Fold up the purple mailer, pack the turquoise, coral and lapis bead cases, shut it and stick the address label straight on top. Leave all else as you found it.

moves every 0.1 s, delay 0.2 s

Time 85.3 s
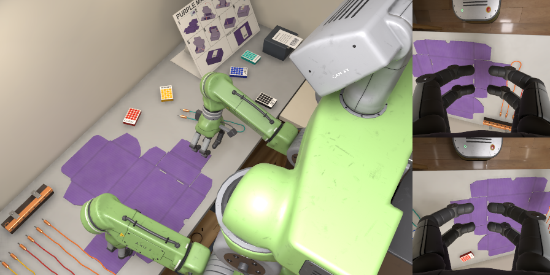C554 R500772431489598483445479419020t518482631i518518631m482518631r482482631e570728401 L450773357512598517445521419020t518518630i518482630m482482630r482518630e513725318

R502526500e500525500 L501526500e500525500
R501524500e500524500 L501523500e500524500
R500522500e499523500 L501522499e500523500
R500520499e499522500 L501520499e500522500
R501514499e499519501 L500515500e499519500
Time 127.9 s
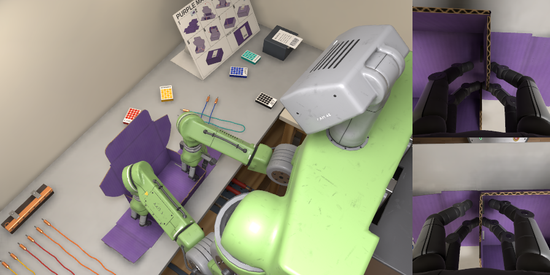C554 R491810434502600499445500417026t518478646i518520646m482505646r482492646e560752403 L452810392499600501445500416026t518521647i518479647m482493641r482507642e504747334

R501503499
hold
Lt500491500i500507501
Lt500481495i500513496
Lt500481494i500513496
Lt500482493i500513495
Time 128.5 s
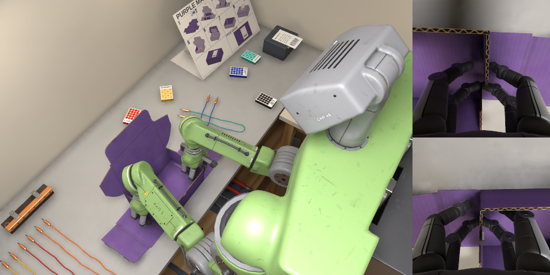C554 R490811434500600500445500417026t518478646i518520646m482505646r482492646e561752403 L452810392499600501445500416018t518516647i518482647m482493641r482507642e504747334

Lt500485493i500513494
Lt500483492
Lt500483491
hold
hold
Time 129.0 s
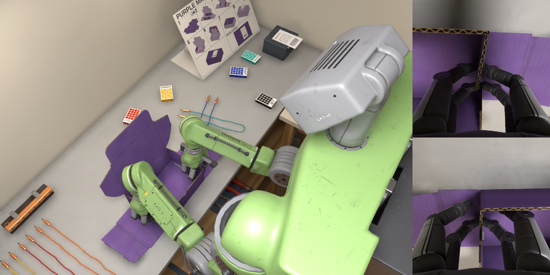C554 R490811434500600500445500417026t518478646i518520646m482505646r482492646e561752403 L452811392499600501445500416000t518501643i518488645m482493641r482507642e504747334

hold
R499502501m500482491r500519491 L501501499
R498502502m500499500r500501500
Rt500499500i500501500m500501500r500499500
R499499500t500498500i500502500m500501500r500499500
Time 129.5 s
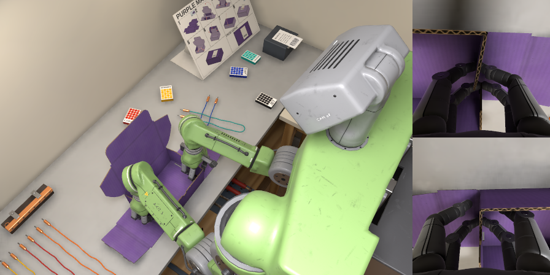C554 R490811435500600500445500417026t518478646i518520646m482505647r482491647e560752404 L452811392499600501445500417000t518500643i518486645m482493641r482507642e504747334

R500483500t500497500i500503500m500501499r500499499
R500464501t500496500i500504500m500502499r500498499e497494502
R500453504499500501500t500491500i500509500m500513499r500487499 L501503500498500501500
R502455508497500502500t500488500i500513500m500523500r500478500 L501504500496500502500
R507465521492500505500t500492500i500510500m500522500r500481500 L501505500495500503500
